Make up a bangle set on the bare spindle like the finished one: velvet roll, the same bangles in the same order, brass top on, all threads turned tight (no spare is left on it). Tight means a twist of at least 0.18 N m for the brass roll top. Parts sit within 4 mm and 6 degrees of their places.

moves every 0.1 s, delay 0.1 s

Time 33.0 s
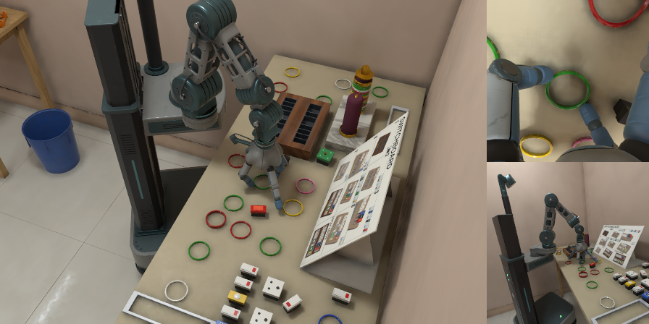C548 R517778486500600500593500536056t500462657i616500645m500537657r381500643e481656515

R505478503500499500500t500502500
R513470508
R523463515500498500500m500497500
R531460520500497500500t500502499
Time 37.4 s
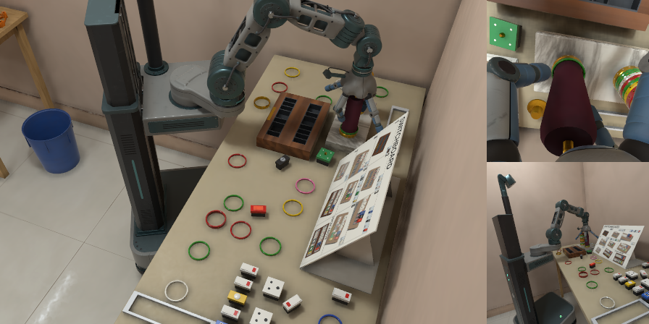C548 R588751532500600500584500554065t500458658i623500639m500542658r377500639e520662537

R504453502501499501500
R511461505500498501500
R520470508500498500500
R530479515500497500500
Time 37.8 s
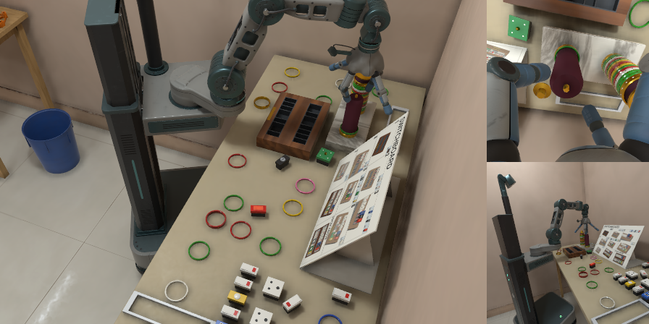C548 R590731533500600500584500555065t500458658i624500638m500542658r376500639e518660538

R539488522500496501500
R543498530500495501500
R543507536500495500500e545530521
R540514540500495499500e541531524
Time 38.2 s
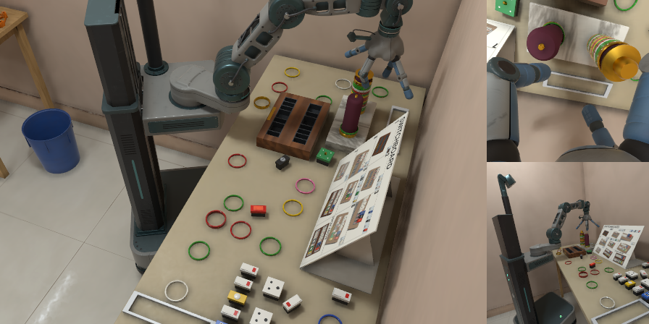C548 R605725541499600500581501559065t500458658i624500638m500542658r376500638e534667544

R535519542500495499500e536530526
R531523545500495499500
R525526546500495499500
R521529545500495499500
